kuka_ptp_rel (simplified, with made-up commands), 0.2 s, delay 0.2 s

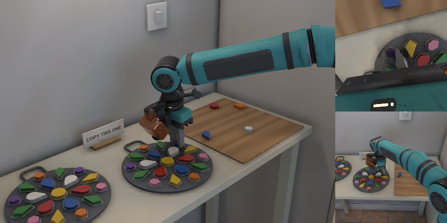R joints -32 15 90 -7 79 -56, 691 362 28, 0 -14 -99, -100 0 0, 22. Camera -45 1062 597, 67 -61 -42, -68 -74 -2

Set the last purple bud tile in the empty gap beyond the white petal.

PTP_REL {A1 0.00, A2 0.00, A3 -0.05, A4 -0.04, A5 0.04, A6 -0.01}
GRIP(37.3)
